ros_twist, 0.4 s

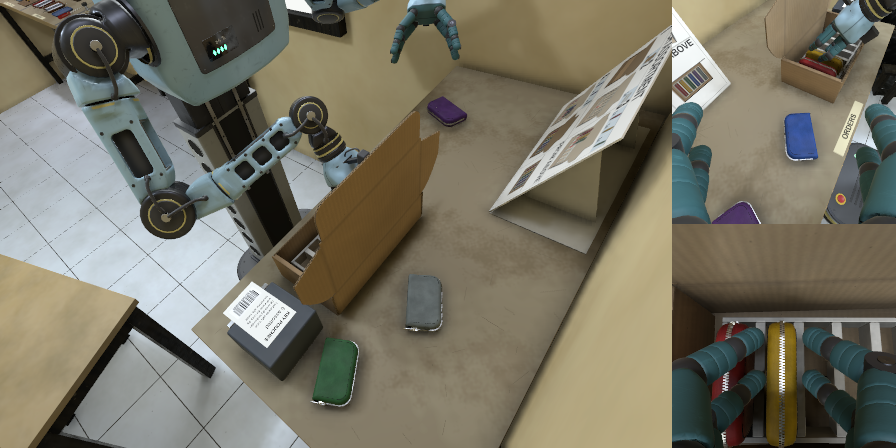R 431 -31 78, 56 -1 -83, -1 -100 1, 26, tips 19 -22 131, 19 21 131, -19 22 131, -19 -22 131. L 348 302 226, 44 -74 -51, -86 -51 0, 112, tips 19 66 131, 19 -66 131, -19 -66 131, -19 66 131. Base. Camera 770 -396 659, -49 39 -78, 75 64 -16

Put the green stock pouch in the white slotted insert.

right_twist: {linear: {x: -0.003, y: -0.046, z: 0.156}, angular: {x: 0.02, y: 0.04, z: 0.07}}
right_gripper: {position: 0.080}
right_thumb: {thumb_x: 0.000, thumb_y: -0.077, thumb_z: -0.001}
right_index: {index_x: 0.000, index_y: 0.076, index_z: -0.001}
right_middle: {middle_x: 0.000, middle_y: 0.072, middle_z: 0.000}
right_ring: {ring_x: 0.000, ring_y: -0.069, ring_z: 0.000}
left_twist: {linear: {x: 0.000, y: 0.000, z: 0.000}, angular: {x: 0.00, y: 0.00, z: 0.00}}
left_gripper: {position: 0.112}
left_thumb: {thumb_x: 0.000, thumb_y: 0.000, thumb_z: 0.000}
left_index: {index_x: 0.000, index_y: 0.000, index_z: 0.000}
left_middle: {middle_x: 0.000, middle_y: 0.000, middle_z: 0.000}
left_ring: {ring_x: 0.000, ring_y: 0.000, ring_z: 0.000}
cmd_vel: {linear: {x: 0.000, y: 0.000}, angular: {z: 0.000}}
